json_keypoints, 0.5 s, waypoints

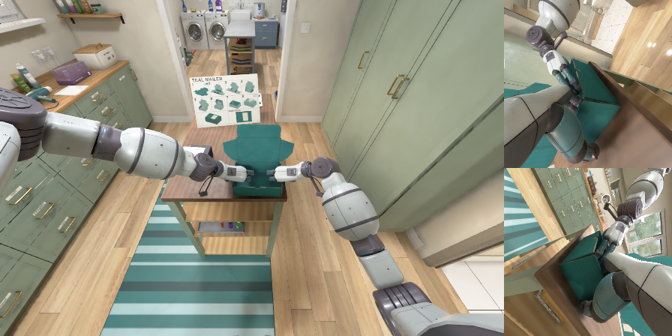R 675 -128 873, 58 15 -80, -6 99 14, 21, tips 22 40 153, 30 83 154, 5 79 154. L 675 65 876, 60 -3 -80, 2 100 -2, 58, tips 21 -19 153, 30 -100 155, 6 -96 154. Base. Head 0 47. Camera 107 -1 1547, 68 0 -73, 0 -100 0
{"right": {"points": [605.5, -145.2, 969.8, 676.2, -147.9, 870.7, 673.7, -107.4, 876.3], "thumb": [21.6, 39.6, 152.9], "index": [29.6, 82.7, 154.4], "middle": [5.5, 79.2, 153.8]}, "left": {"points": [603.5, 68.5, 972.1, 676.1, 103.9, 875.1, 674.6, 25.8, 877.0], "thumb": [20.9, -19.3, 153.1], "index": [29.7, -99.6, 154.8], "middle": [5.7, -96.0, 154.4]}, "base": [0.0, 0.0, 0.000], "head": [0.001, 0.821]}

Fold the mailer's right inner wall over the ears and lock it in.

{"right": {"points": [607.1, -145.6, 967.9, 677.1, -139.0, 870.0, 675.8, -118.0, 872.8], "thumb": [23.8, 63.9, 144.7], "index": [29.5, 66.2, 149.6], "middle": [6.6, 72.0, 151.1]}, "left": {"points": [604.3, 69.7, 961.9, 676.0, 100.6, 865.5, 674.8, 37.7, 864.9], "thumb": [21.0, -19.4, 153.1], "index": [33.3, -90.0, 153.9], "middle": [5.7, -96.2, 154.3]}, "base": [0.0, -0.1, 0.000]}
